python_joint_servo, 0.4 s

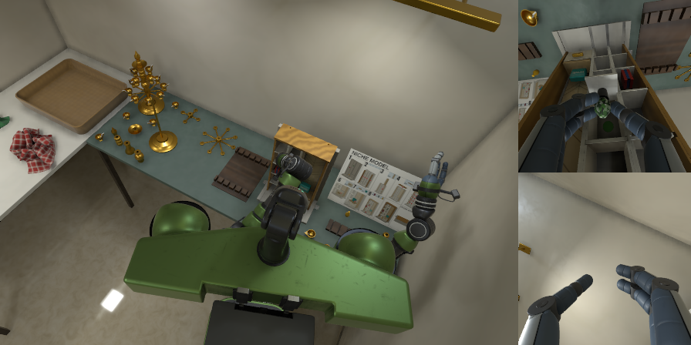R joints 51 10 135 93 -36 88, 499 -526 1446, 91 -38 16, -5 -51 -86, 33, tips 0 -25 145, 12 24 147, -12 24 147. L joints -37 27 101 -48 -99 -96, 612 -54 1119, 43 -16 -89, 52 85 9, 15, tips 0 16 146, 12 -16 147, -12 -17 147. Torso joints 709. Base. Camera -217 35 2276, 56 2 -83, 14 -99 6
right.servo_j([0.887, 0.181, 2.359, 1.620, -0.633, 1.542])
right.gripper.move(0.033)
right.move_thumb(0.000, -0.025, 0.145)
right.move_index(0.012, 0.024, 0.147)
right.move_middle(-0.012, 0.024, 0.147)
left.servo_j([-0.643, 0.466, 1.763, -0.840, -1.735, -1.683])
left.gripper.move(0.015)
left.move_thumb(0.000, 0.016, 0.146)
left.move_index(0.012, -0.016, 0.147)
left.move_middle(-0.012, -0.017, 0.147)
torso.move(0.709)
base.move(0.000, 0.000, 0.000)

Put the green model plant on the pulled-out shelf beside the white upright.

right.move_thumb(0.000, -0.025, 0.146)
right.move_middle(-0.012, 0.026, 0.147)
left.servo_j([-0.640, 0.459, 1.758, -0.835, -1.719, -1.668])
left.gripper.move(0.001)
left.move_thumb(0.000, 0.010, 0.144)
left.move_index(0.012, -0.010, 0.145)
left.move_middle(-0.012, -0.012, 0.145)
